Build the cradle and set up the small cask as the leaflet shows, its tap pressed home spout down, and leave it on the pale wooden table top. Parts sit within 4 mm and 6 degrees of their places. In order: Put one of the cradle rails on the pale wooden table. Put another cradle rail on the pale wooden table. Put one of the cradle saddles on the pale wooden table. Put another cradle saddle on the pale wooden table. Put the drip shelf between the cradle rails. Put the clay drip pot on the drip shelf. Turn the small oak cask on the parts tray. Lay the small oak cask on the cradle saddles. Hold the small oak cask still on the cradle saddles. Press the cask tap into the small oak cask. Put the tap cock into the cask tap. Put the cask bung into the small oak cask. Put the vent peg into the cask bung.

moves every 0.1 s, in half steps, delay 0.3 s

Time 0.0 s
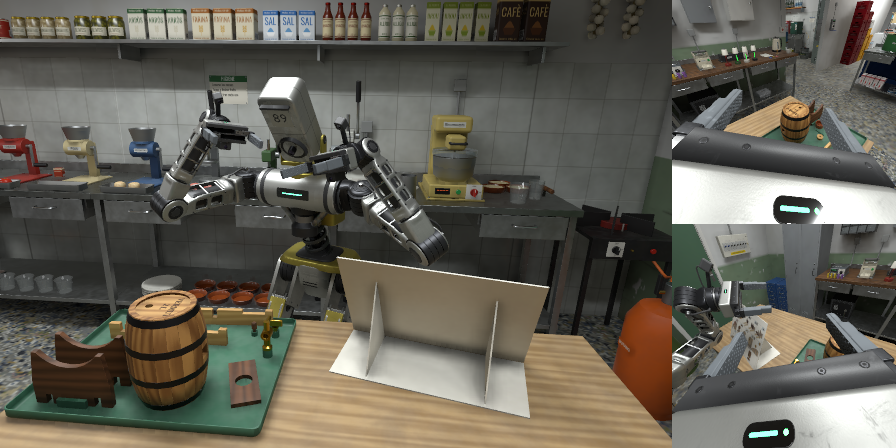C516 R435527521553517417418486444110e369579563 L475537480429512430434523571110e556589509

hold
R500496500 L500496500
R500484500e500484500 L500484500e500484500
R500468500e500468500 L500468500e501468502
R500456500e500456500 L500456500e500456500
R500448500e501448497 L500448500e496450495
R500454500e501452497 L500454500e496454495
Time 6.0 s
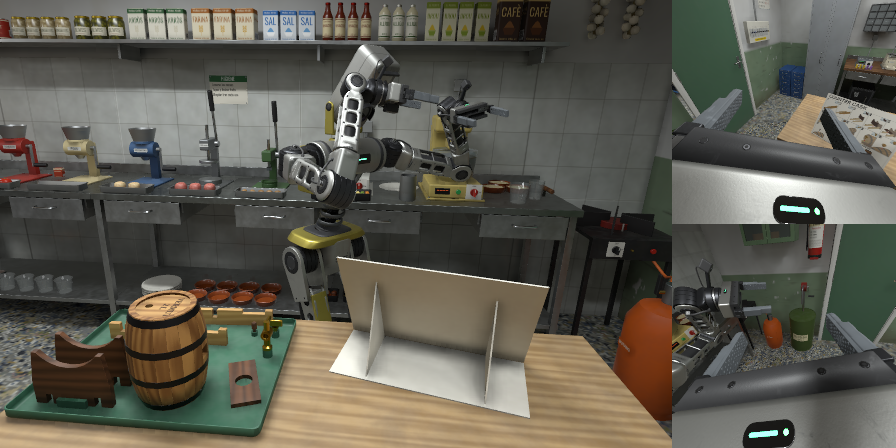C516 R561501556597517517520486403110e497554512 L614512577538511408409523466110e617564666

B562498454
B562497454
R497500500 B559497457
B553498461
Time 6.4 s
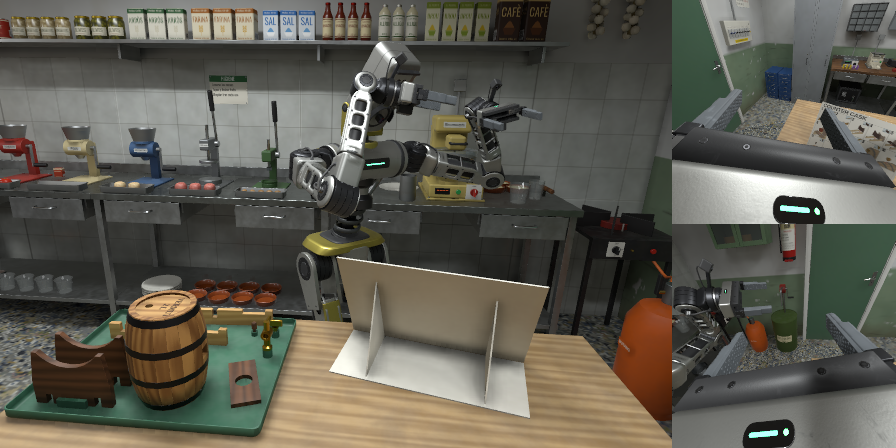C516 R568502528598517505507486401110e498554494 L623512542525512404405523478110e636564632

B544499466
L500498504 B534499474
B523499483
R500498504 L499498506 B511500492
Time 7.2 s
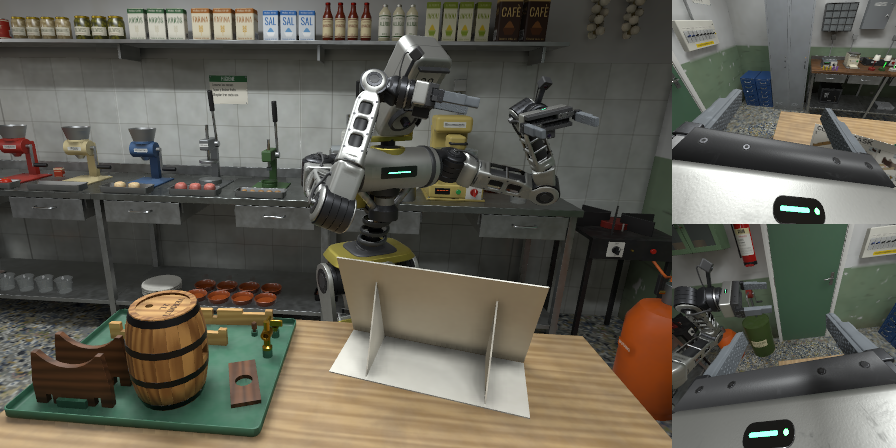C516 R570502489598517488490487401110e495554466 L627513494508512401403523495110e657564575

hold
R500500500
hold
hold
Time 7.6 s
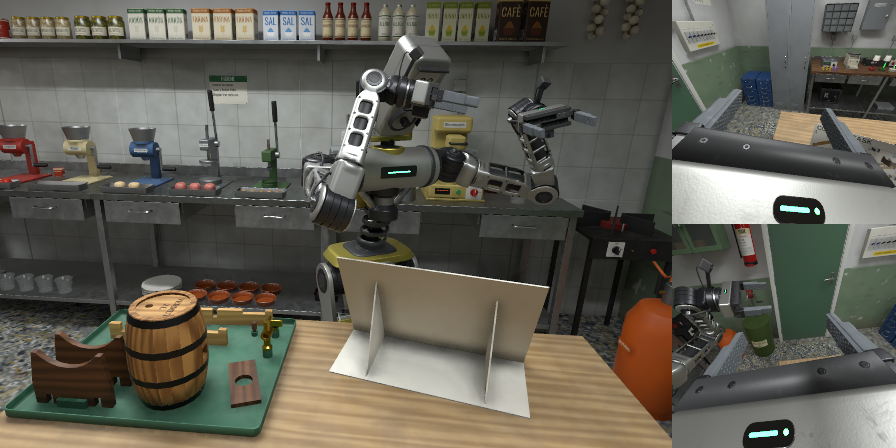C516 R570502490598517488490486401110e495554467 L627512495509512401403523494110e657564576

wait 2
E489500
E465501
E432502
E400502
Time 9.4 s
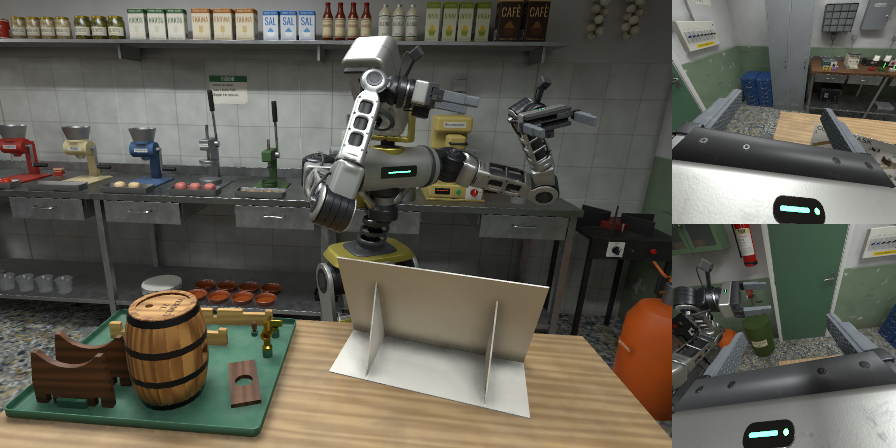C516 R570502490598517488490486401110e495554466 L627512495508512401403523494110e657564575

hold
Re472486496
Re437472491
Re423460491
Re424454500
R501500502e426456504
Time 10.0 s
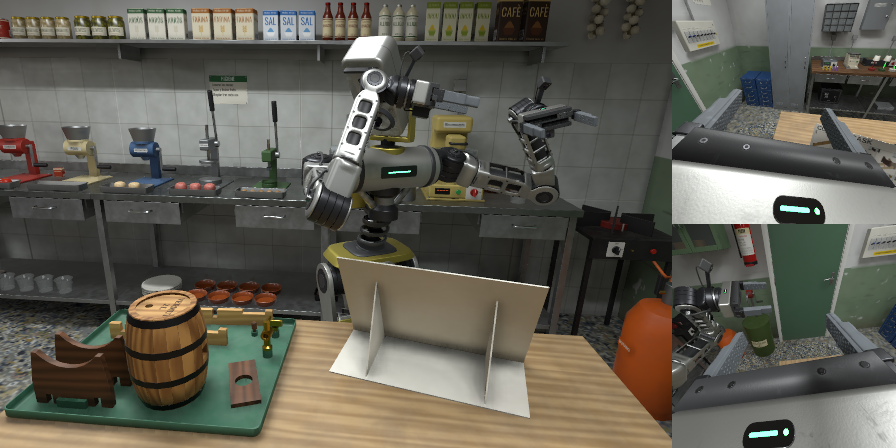C516 R570502490598517488490486401110e493553466 L627512495508512401403523494110e657564575

Re427452510
Re432452514
Re442450520
Re448454521
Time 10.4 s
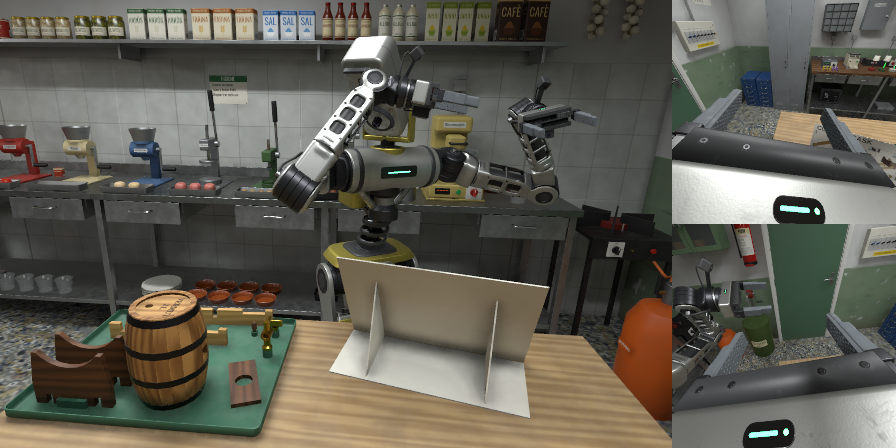C516 R570502490598517488490486401110e476543466 L627512495508512401403523494110e657564575

Re451456524
Re456454528
Re466466522
hold
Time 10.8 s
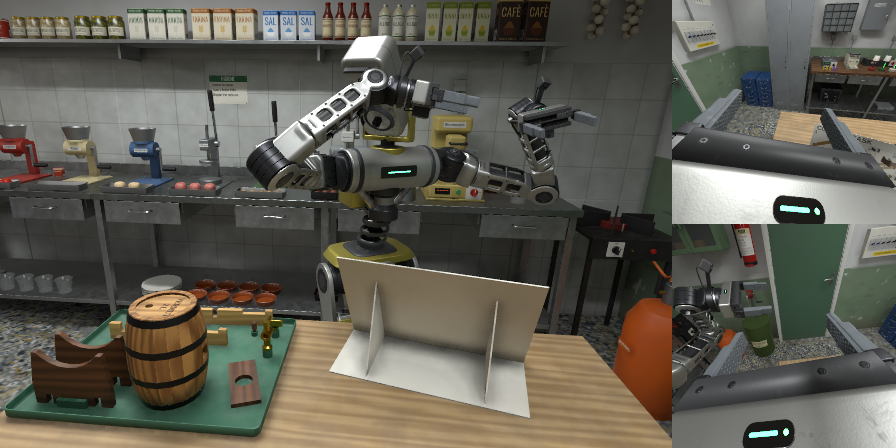C516 R570502490598517488490486401110e463532470 L627512495508512401403523494110e657564575

hold
hold
hold
R481508490499506503460 L515512510508492502500
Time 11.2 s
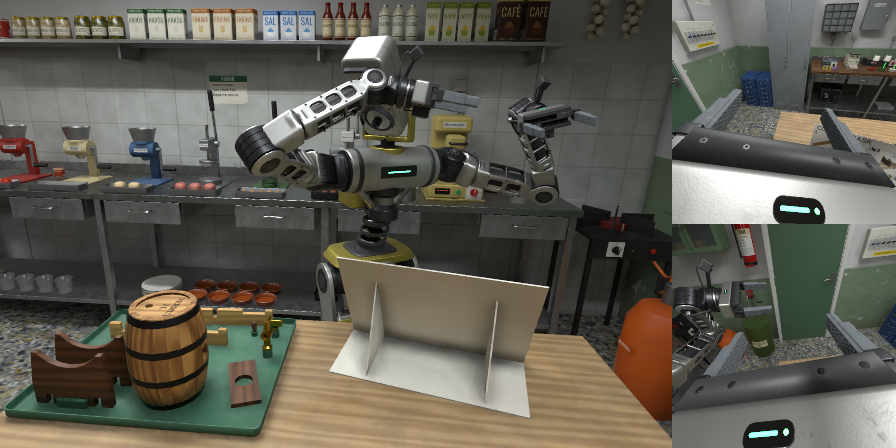C516 R570502490598517488490487401110e456525474 L627512495508512401403523494110e657564575

R460518479500512504460 L532526519515486503500
R436528470501520506460 L536532523519482505500
R419538459503526510460 L541540527523478508500
R408542454503530510500e416526547 L550554534527472510500
R404544454503532510500 L558570540531468514500
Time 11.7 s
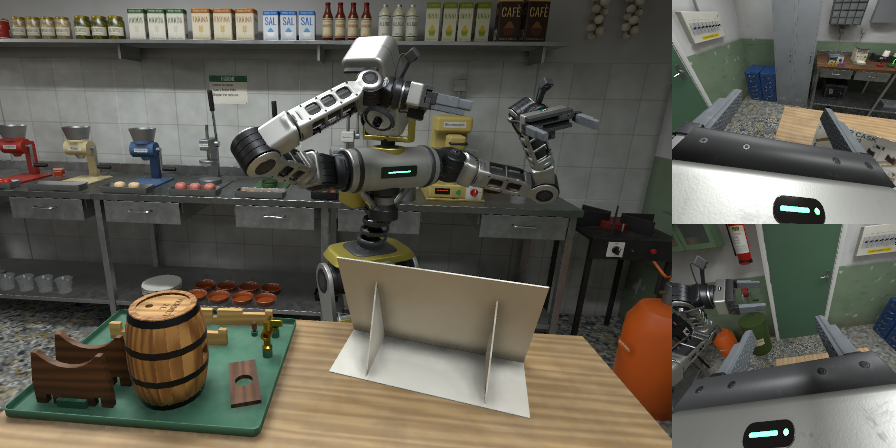C516 R566503488597519483486486402070e452527476 L631515497514517402403523491110e658563578

R404542454504532511500 L561580545535466517500
R403542452507532512500 L558588547534464519500
R400542452508532509500 L552590546532464523500e496484558
R401540453506534510500 L549588548529466522500e493472571
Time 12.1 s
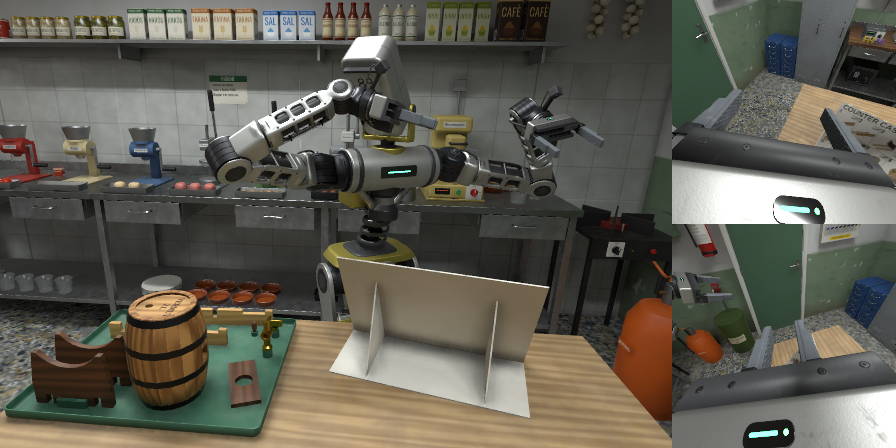C516 R546512479589525463465487407030e435533486 L642527504530538413405519475110e659560586

R403536457506534510500 L542580548525472520500
R407534459508532509500 L537572543520476518500e481446576
R415532461509530508500 L530560536516478516500e470414584
R423528466508528507500 L524552533514482515500e468406565
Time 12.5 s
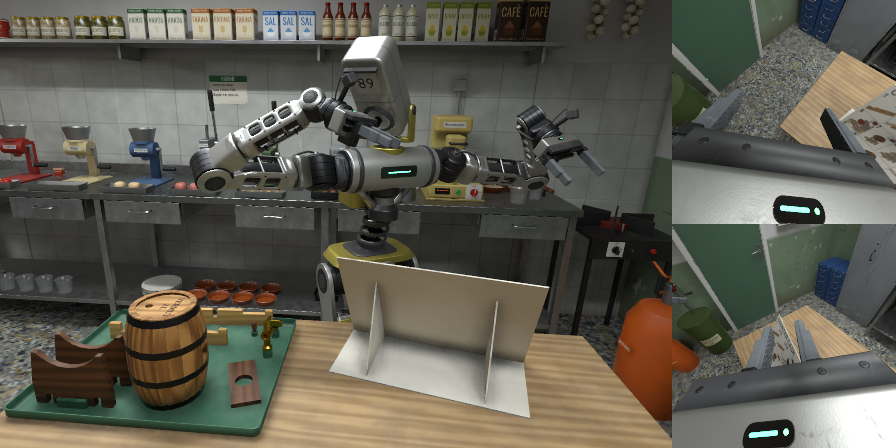C516 R524522468575534444444488418030e421541500 L654547514543563435412512454110e658556600

R426528472507526505500 L527558535512482516500e467424551
R427530473508528507500 L536572542514478520500e473448537
R418534474508532507500 L540580544515476521500e481464523
R404544475510538506500 L541586543513476522500e489484513
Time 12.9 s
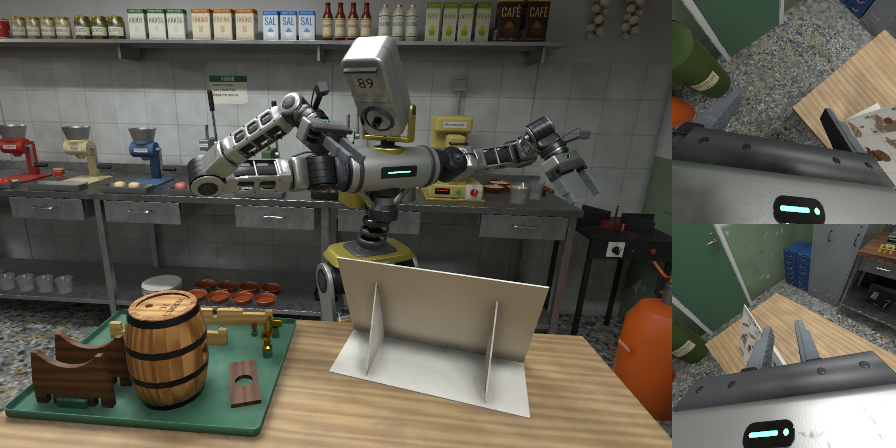C516 R504528460559542431427489432030e415547512 L661561523543576452419509442110e653540616

R397554479513542506500 L539582540512478521500e496494505
R398558483515542505500 L535574533509482520500e501498497
R399560485514542504500e494516554 L526558524506486515500e503502494
R401564488515544503500e496514549 L516538516505490509500
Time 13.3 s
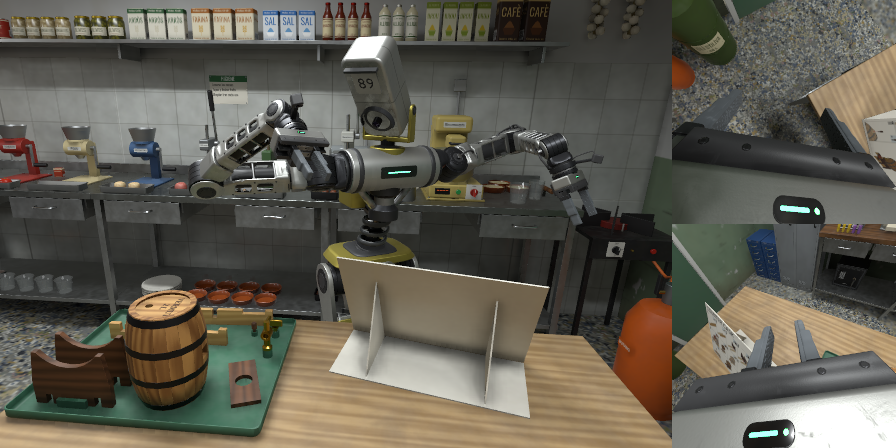C516 R485537455539549422413490451030e411551524 L669578532537587467430503429110e648532622

R401566493517546502500 L509520508
R401568497516548500500 L504508502501498502500
R404570502516548500500
R407570508517548497500
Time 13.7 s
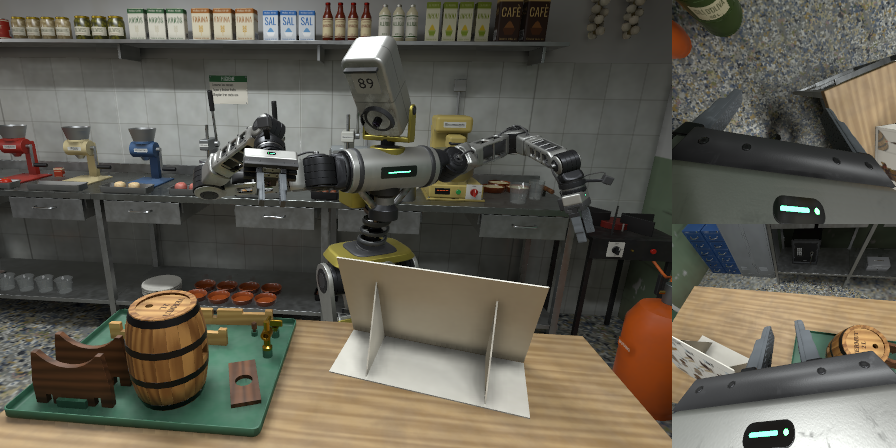C516 R466548452515557419403491476030e410555536 L675591537530592476438500422110e649532621

R415570513516548495500e502496520
R422568517515546494500
R436558521513540495500
R450550525511534496500
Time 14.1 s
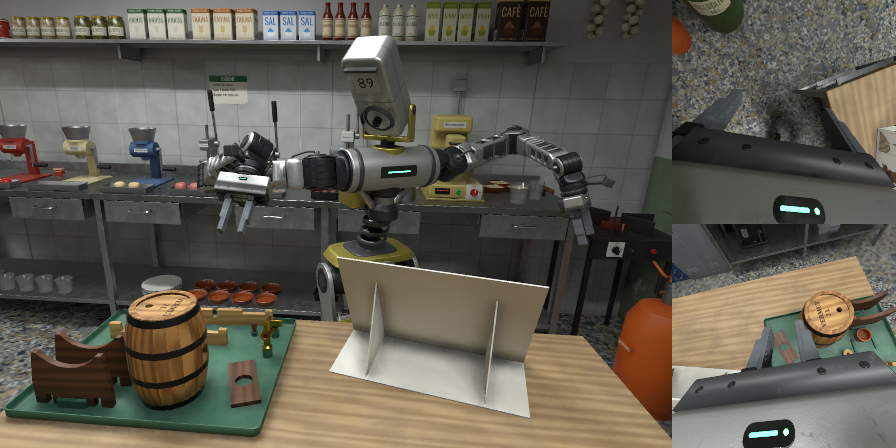C516 R441566452484569429401493516030e410554545 L676593538529593477439500421110e649532621

R449556536510538494500
R443568549510546490500e504504528
R445574560513552486500e504508528
R450576569513554486500e505506529
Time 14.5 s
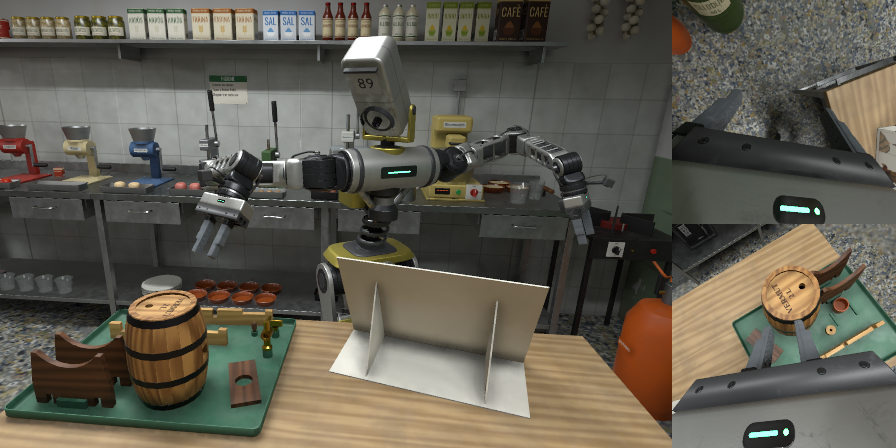C516 R427579457467576444411494545030e410553549 L676592538530593477439500421110e649532621

R457574578510554485500e509506536
R466572585511556482500e510510541
R472570588508556482500e513512543
R478568589505556481500e519520552
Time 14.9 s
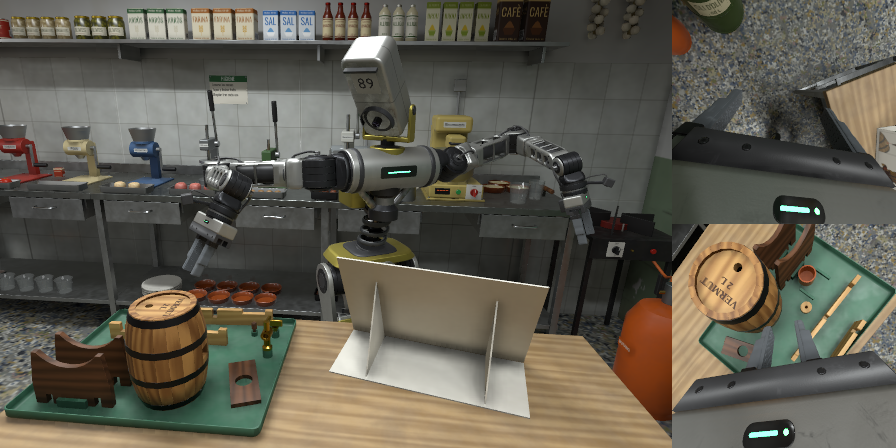C516 R415595470457584466434497575030e411554556 L676592538530593477439500421110e649532621

R483564591502556480500e522510557
R490562589502554480500e518476550
R490558566501540486500e509460527
R487554538500524493500e498458501
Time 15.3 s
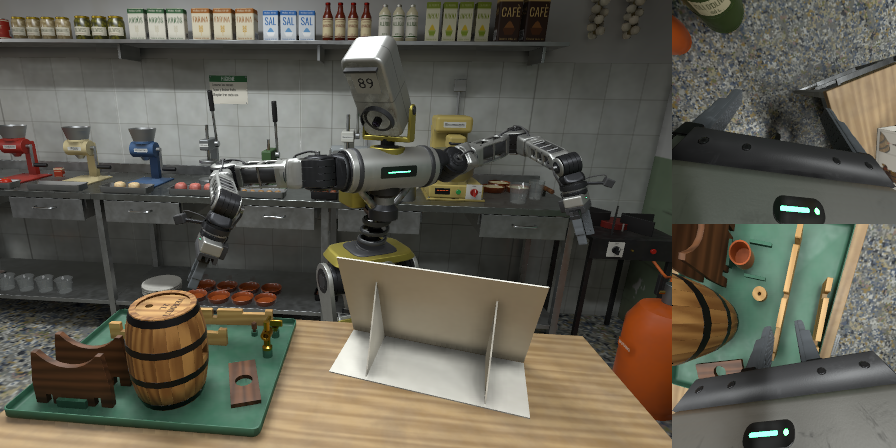C516 R408611490460591489471499596030e415557566 L676593538530593477439500421110e649532621

R488542516e495470491
R493524504e495480487
R497510499500500500500e495484487
R497504499e496482489
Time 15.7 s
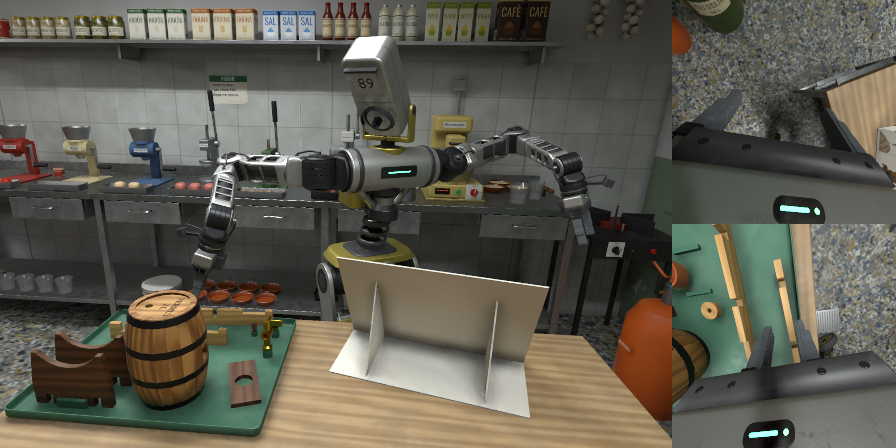C516 R406624504468595501502500600030e417550572 L676593538529593477439500421110e649532621

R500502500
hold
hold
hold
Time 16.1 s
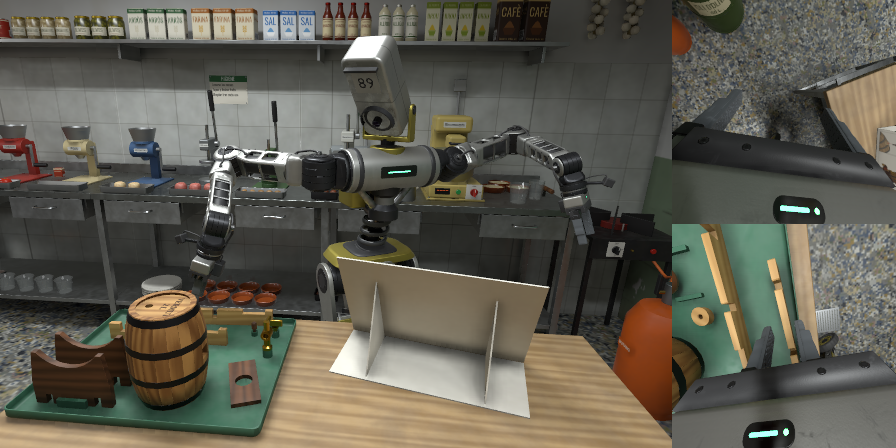C516 R405628505469595501503500600030e416546570 L676593538530593477439500421110e649532621

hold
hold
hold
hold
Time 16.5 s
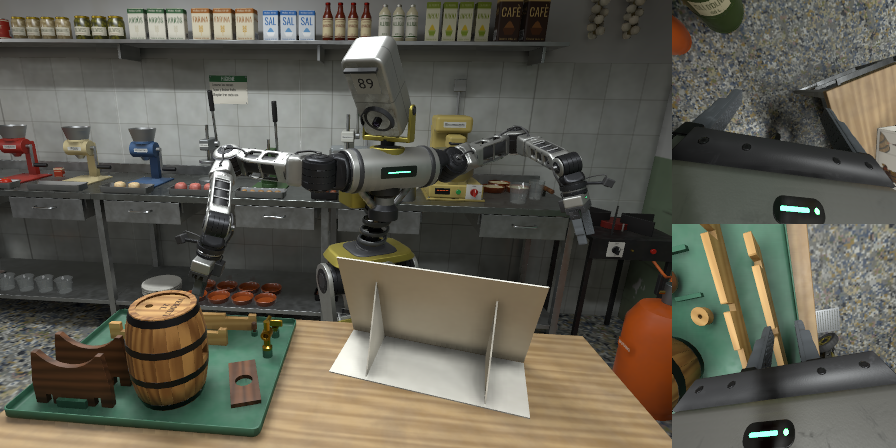C516 R405628505469595501503500600030e416546570 L676592538530593477439500421110e649532621

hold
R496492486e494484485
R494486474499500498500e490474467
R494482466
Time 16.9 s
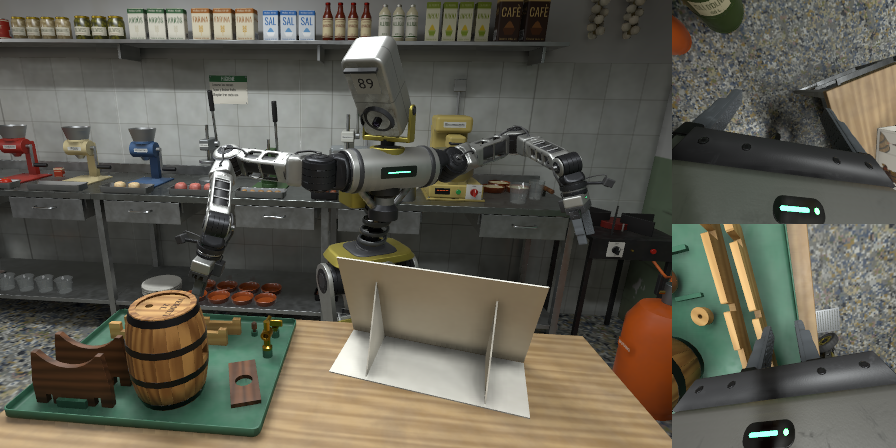C516 R405628505469595501503500600030e416546570 L676592538530593477439500421110e649532621

R493486467
R490508478
R488530491
R490530499
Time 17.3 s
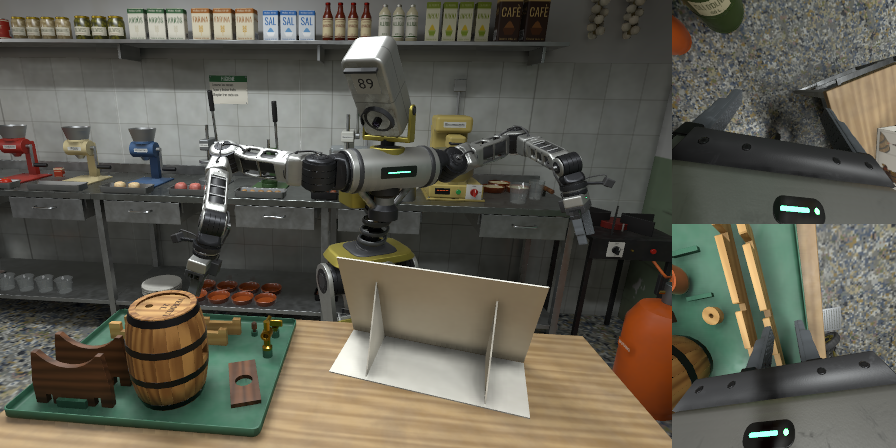C516 R404625500469595501503500600030e414542565 L676592538530593477439500421110e649532621

R494518501
R497508499
hold
R500500500
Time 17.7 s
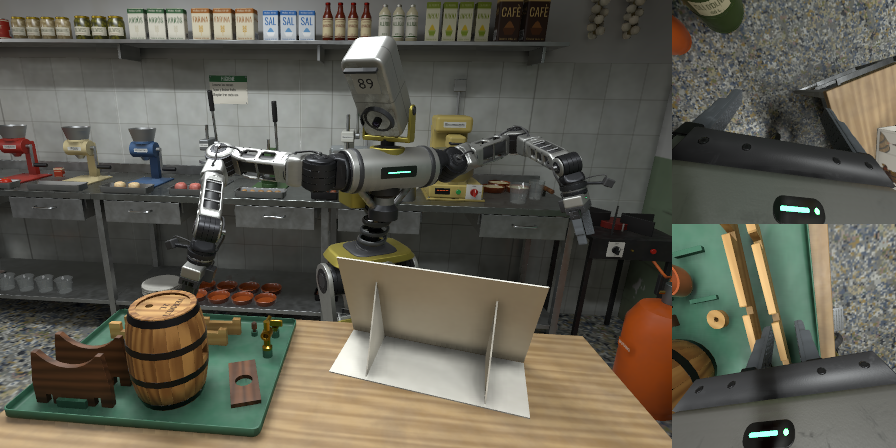C516 R401629497469595501503500600030e412544561 L676592538530593477439500421110e649532621

hold
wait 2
R494488494500500500495
R487476489
R483472487
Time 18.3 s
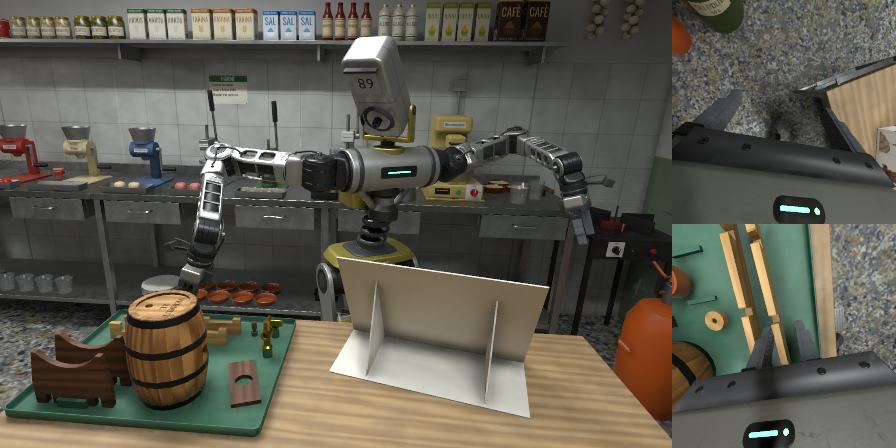C516 R401630497469595501503500600030e412544560 L676592538530593477439500421110e649532621

R482476485
R484502488500498500500
R486528496
R490530499e497512490
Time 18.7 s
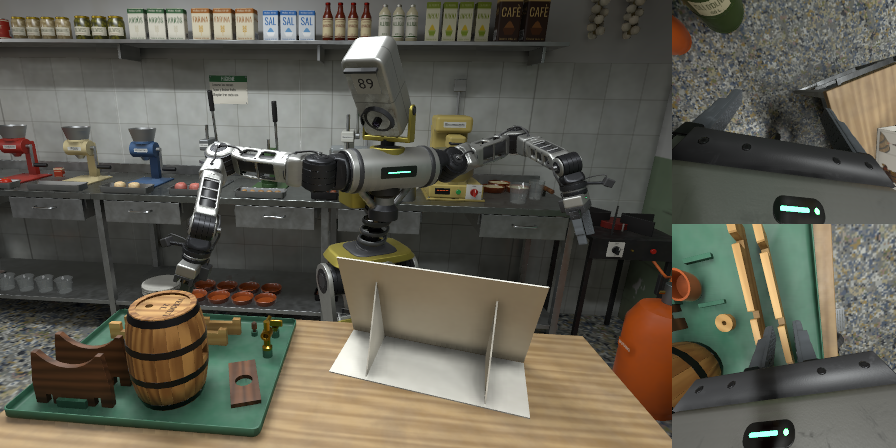C516 R399626495469595500503500600025e412543560 L676592538530593477439500421110e649532621

R496518500500500500500e499514498
R498508501e500508500
hold
hold
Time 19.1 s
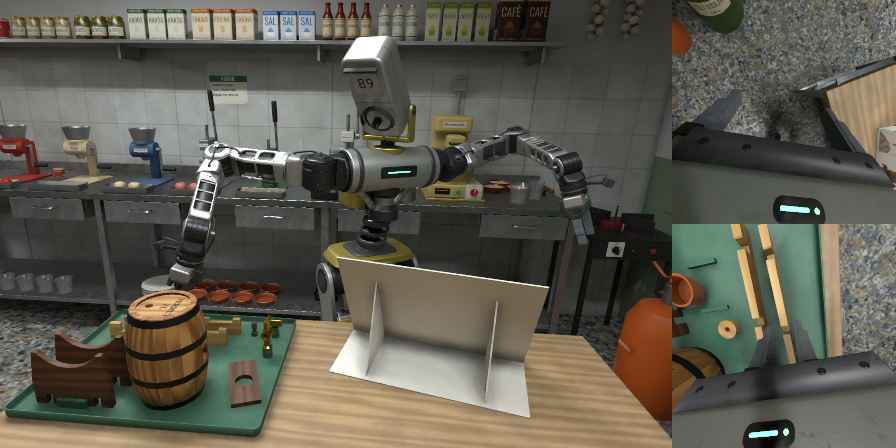C516 R396629494469595500502500600025e412544558 L676592538530593477439500421110e649532621

hold
hold
R496516500
R490534499
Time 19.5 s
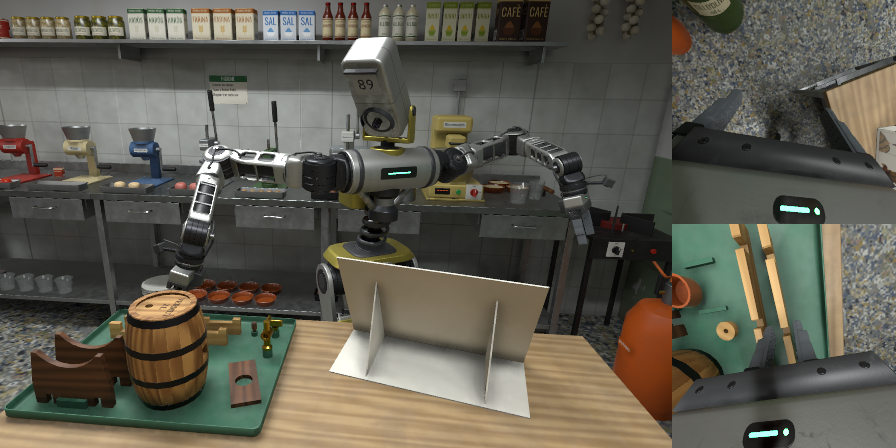C516 R395630494470595500502500600025e412545558 L676592538530593477439500421110e649533621

R486542496500502500500
R486542499
R488536500
R491524501
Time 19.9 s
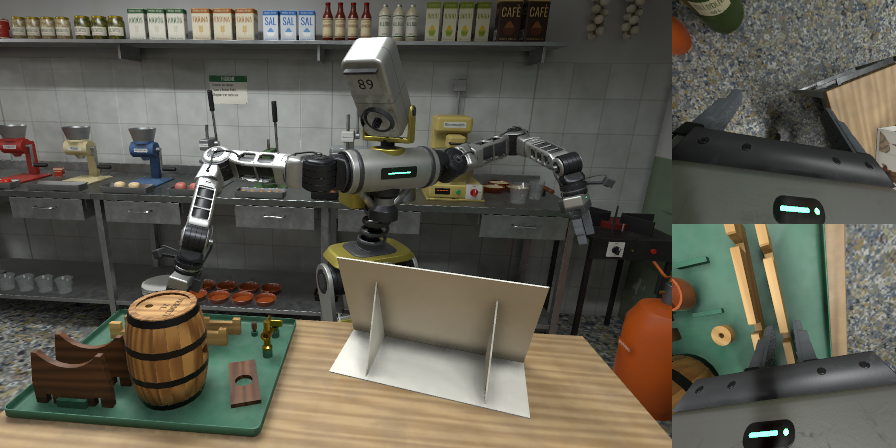C516 R394635494470595501502500600025e411546556 L676592538530593477439500421110e649533621

R496512500
hold
hold
R500500500500500500475
